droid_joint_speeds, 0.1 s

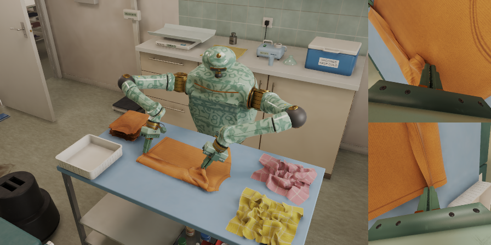R joints 120 50 -108 125 -145 88 -30, 555 -206 28, 50 -4 -86, 86 -7 50, 2. L joints 129 46 -119 120 -101 47 -91, 526 110 29, 24 -45 -86, -42 75 -51, 3. Torso joints 168. Base. Camera 1601 619 1001, -74 -42 -52, -49 87 -2

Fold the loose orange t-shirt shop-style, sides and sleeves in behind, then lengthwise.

[0.00, 0.01, -0.01, 0.09, -0.04, 0.04, 0.05, 0.97, 0.00, 0.01, -0.01, 0.02, -0.02, -0.01, 0.02, 0.96, 0.000, 0.000, 0.000, 0.00]
